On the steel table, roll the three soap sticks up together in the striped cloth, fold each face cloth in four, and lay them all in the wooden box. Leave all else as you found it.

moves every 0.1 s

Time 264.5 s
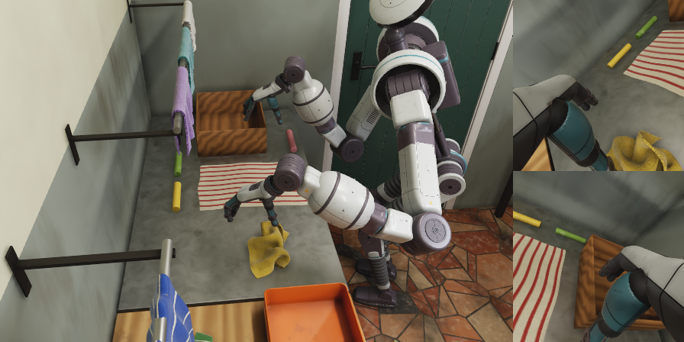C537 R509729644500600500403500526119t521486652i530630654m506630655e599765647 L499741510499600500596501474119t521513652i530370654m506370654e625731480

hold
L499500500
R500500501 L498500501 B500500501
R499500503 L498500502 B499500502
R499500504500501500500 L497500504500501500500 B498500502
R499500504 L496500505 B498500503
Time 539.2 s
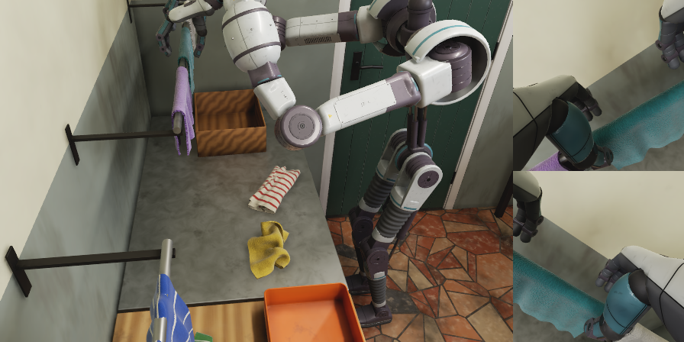C537 R444623615482598499402482490064t521516653i530600655m506600655e518656687 L448623568482598498598518510064t521484653i530400655m506400655e530657508

R500508500 L500509500
R499507500 L500508500
R500506500 L500506500
R500504500 L500504500
hold
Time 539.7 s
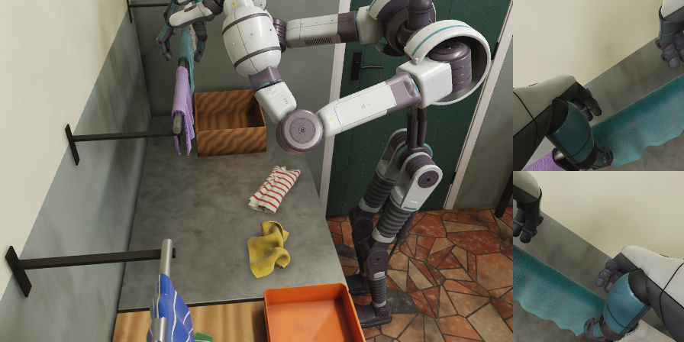C537 R444626615482598499402482490064t521516653i530600655m506600655e519658688 L448626568482598498598518510064t521484653i530400655m506400655e531659507

hold
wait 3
R501499499 L501500500
hold
L501499500
hold
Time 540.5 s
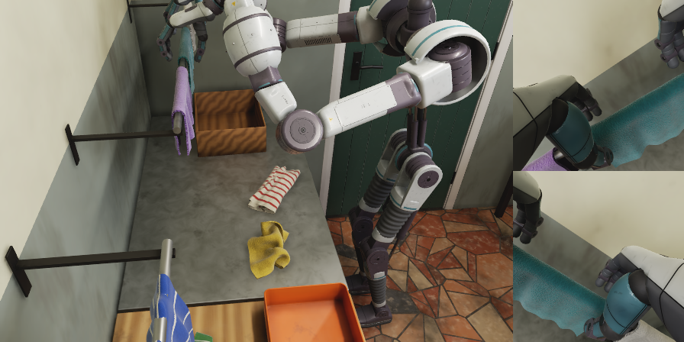C537 R444626614482598499402482490064t521516653i530600655m506600655e519658687 L448626568482598498598518510064t521484653i530400655m506400655e531659507

hold
Rt500504500i500498500m500498500 Lt500498500i500502500m500502500
Rt500508500i500495500m500495500 Lt500494500i500505500m500505500
Rt500511500i500492500m500491500 Lt500491500i500509500m500509500
Rt500511500i500490500m500490500 Lt500489500i500510500m500510500
Rt500510500i500489500m500489500 Lt500489500i500511500m500511500
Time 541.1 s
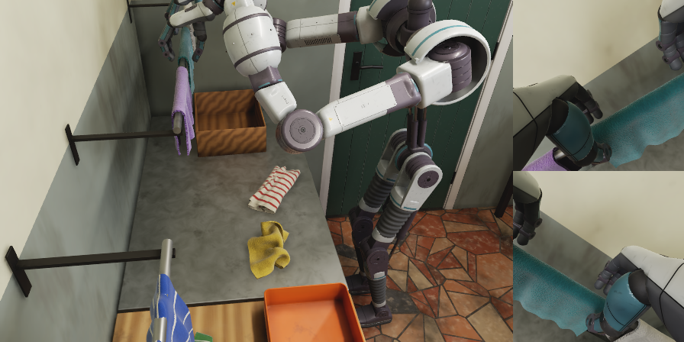C537 R444626615482598499402482490045t521526653i530592655m506591655e519658687 L448626568482598498598518510046t521476653i530409655m506409655e531659507

Rt500508500i500493500m500495500 Lt500490500i500506500m500505500
Rt500503500i500494500m500495500 Lt500497500i500506500m500505500
Rt500503500i500496500m500496500 Lt500497500m500504500
Rt500502499i500497499m500498499 Lt500498499i500503499m500502499
Rt500501500i500498500m500499500 Lt500493499i500505499m500502499
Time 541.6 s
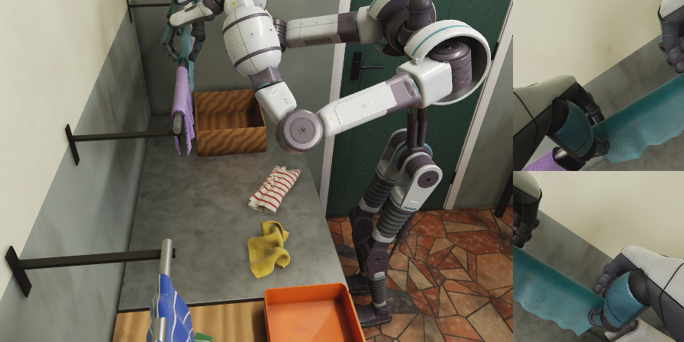C537 R444626615482598499402482490028t521534653i530582655m506583654e519658687 L448626568482598498598518510028t522467653i530418655m506417654e531659507

Rt500501500i500498500m500499500 Lt500493498i500505499m500502499
Rt500504499i500496499m500498499
Rt500501500i500499500m500499500 Lm500502500
Rt500499500i500501500
R501500500 Li500503499
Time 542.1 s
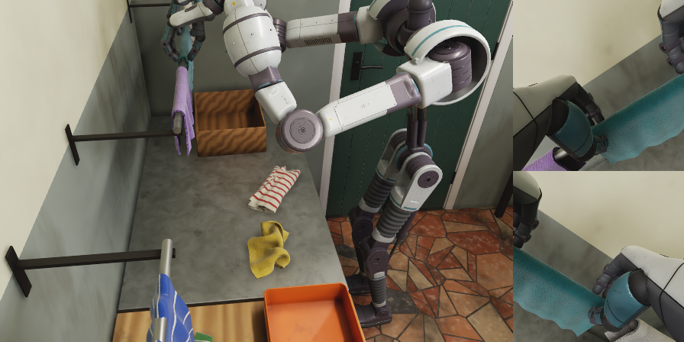C537 R444626615482598499402482490025t521536653i530581655m506582654e519658687 L448626568482598498598518510023t521463652i530421654m506419654e531659507

Rm500499500
Lt500497500
hold
hold
Rm500498500 Lt500498500i500502500
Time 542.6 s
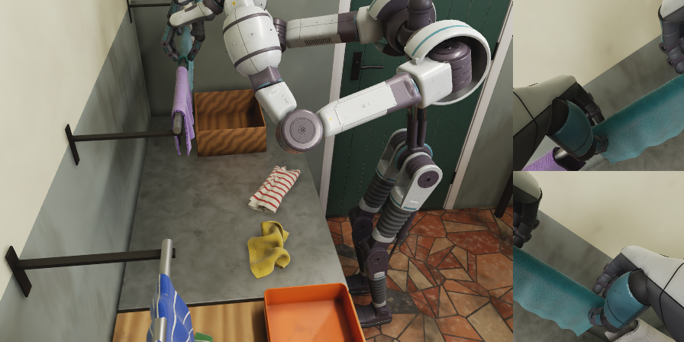C537 R444626615482598499402482490027t521535653i530582655m506582655e519658687 L448626568482598498598518510023t521463653i530421654m506420654e531659507

Lt500499500
Ri500499500
Rt500503500i500496500m500495499 Lt501495499i500504499m500502500
Rt500504500i500495500m500494499 Lt501488497i500508498m500504499
Rt500504500i500494500m500494499 L500500500t502484496i500511497m500505499
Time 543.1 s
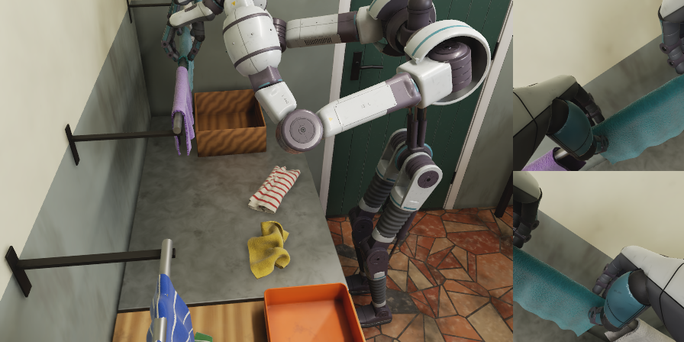C537 R444626615482598499402482490023t521537653i530580655m505580655e519658687 L448626568482598498598518510022t521463653i530421654m506421654e531659507

Rt500504500i500493499m500499499 Lt501484496i500511497
R501500500500500499500t500503500i500493499 Lm500505499
Rt500503500i500497499 Lt501483495i500511497m500505498
Rt500504500 Li500512497
Rt500504500
Rt500504500i500497499 Lm500505498
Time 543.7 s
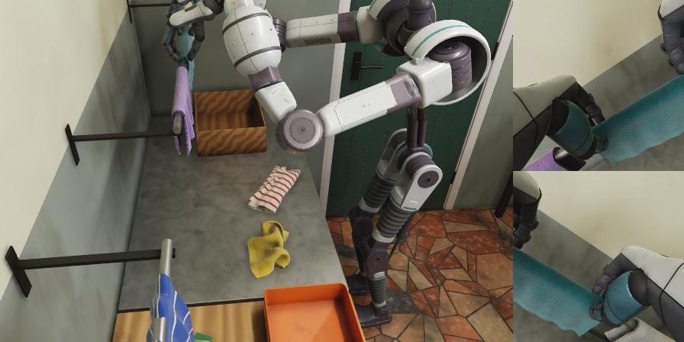C537 R444626614483598499402483490018t521542654i530580655m505581655e518658687 L448626568482598498598518510020t522462653i530422655m506422654e531659507

Rt500505500
Rt500505500m500499500
Rt500502499
Rt501509497i500491498m501496499
Rt501515495i500487497m501493498
Rt502519493i499484495m500492497
Rt502518494
